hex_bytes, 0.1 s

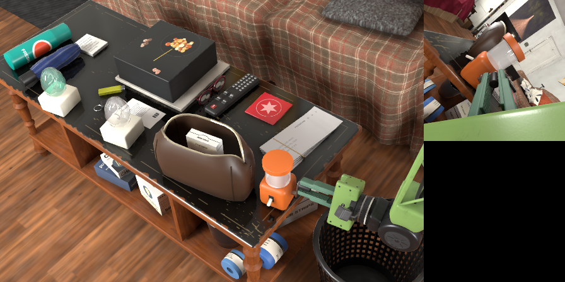R 106 1002 777, -86 0 50, 19 -93 32, 16. Camera 1074, -7 73 68, 100 9 0

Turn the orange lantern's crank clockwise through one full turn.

7C67FB7FF7F9808A02DE0
